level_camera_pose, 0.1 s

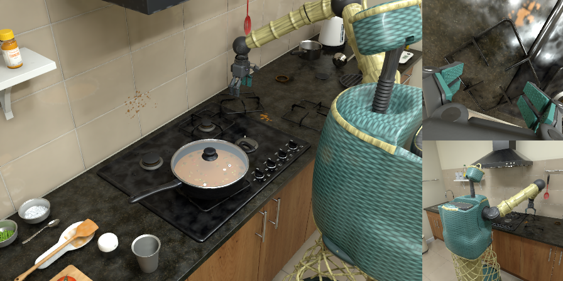R 131 1019 1838, 0 100 0, -55 0 -84, 112. Base. Camera 1098, -1 58 81, 100 1 0
R533755710500600500445500416112 B500500500

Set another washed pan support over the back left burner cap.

R533756709499600500446499416084
